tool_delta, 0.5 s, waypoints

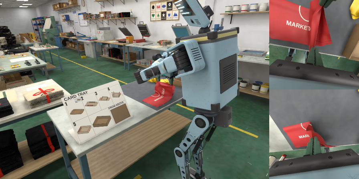R 197 527 1421, 5 98 -18, 74 9 67, 2. L 293 524 1322, 4 98 21, 72 -17 67, 2. Base. Camera 1474, -2 40 92, 100 5 0

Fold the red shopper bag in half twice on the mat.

R505412538506528500499 L498403513473511496502 B500500500
